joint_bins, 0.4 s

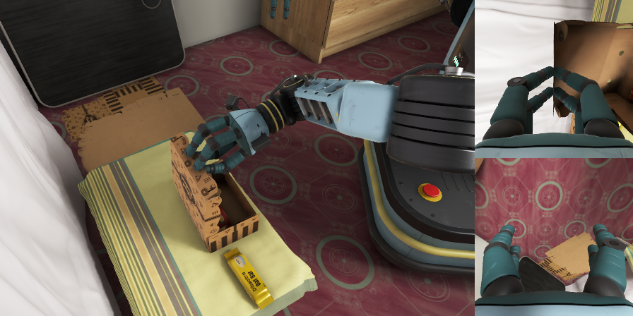R joints -35 120 27 85 116 -81 -80, 480 -441 386, 0 0 -100, 0 100 0, 112, tips 19 -66 131, 19 66 131, -19 66 131, -19 -66 131. L joints 111 23 -128 104 34 -93 125, 610 207 389, 80 54 -27, -22 -15 -96, 0, tips 18 6 130, 19 -6 130, -19 -6 130, -19 6 130. Torso joints 44. Camera 499 608 841, 7 -67 -74, -99 -10 0

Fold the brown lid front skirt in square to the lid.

128 128 128 128 128 128 128 255 128 128 128 128 128 128 128 128 128 128 128 128 103 108 108 108 82 93 150 0 128 128 128 128 128 128 128 128 128 128 128 128 128
